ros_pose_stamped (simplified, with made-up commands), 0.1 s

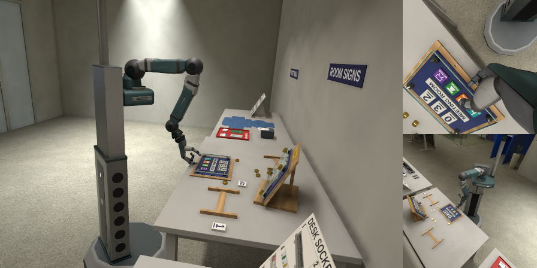R 318 -288 48, 72 -63 -31, -29 14 -95, 21, tips 15 26 124, 16 80 125, 6 44 74. Base. Camera -487 -1464 606, 55 79 -28, 83 -56 5
pose: {position: {x: 0.3179, y: -0.2878, z: 0.0477}, orientation: {x: -0.368, y: 0.721, z: -0.545, w: 0.218}}
gripper: {position: 0.0207}
thumb: {thumb_x: 0.0148, thumb_y: 0.0261, thumb_z: 0.1244}
index: {index_x: 0.0161, index_y: 0.0799, index_z: 0.1252}
middle: {middle_x: 0.0060, middle_y: 0.0437, middle_z: 0.0744}
base: {forward: 0.0000, left: 0.0000, turn_left: 0.000}

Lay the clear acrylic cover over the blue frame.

pose: {position: {x: 0.3045, y: -0.2735, z: 0.0646}, orientation: {x: -0.365, y: 0.723, z: -0.546, w: 0.215}}
gripper: {position: 0.0280}
thumb: {thumb_x: 0.0147, thumb_y: 0.0262, thumb_z: 0.1244}
index: {index_x: 0.0141, index_y: 0.0959, index_z: 0.1242}
middle: {middle_x: 0.0060, middle_y: 0.0437, middle_z: 0.0745}
